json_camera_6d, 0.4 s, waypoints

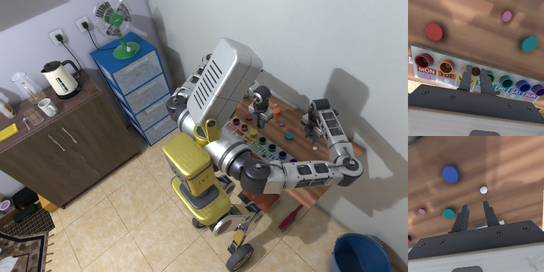R 496 10 1151, 15 61 78, 50 63 -59, 33. L 280 -53 1236, 15 61 78, 68 51 -53, 19. Base. Camera 1047, -15 -61 -78
{"right": {"position": [0.496, 0.010, 1.151], "rotation": [0.853, -0.477, 0.212, 0.500, 0.632, -0.592], "gripper": 0.033}, "left": {"position": [0.280, -0.053, 1.236], "rotation": [0.720, -0.607, 0.337, 0.678, 0.512, -0.528], "gripper": 0.019}, "base": [0.000, 0.000, 0.000]}

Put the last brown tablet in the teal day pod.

{"right": {"position": [0.526, 0.028, 1.152], "rotation": [0.837, -0.499, 0.225, 0.525, 0.615, -0.588], "gripper": 0.033}, "left": {"position": [0.318, 0.015, 1.185], "rotation": [0.720, -0.607, 0.336, 0.677, 0.509, -0.532], "gripper": 0.016}, "base": [0.000, 0.000, 0.000]}
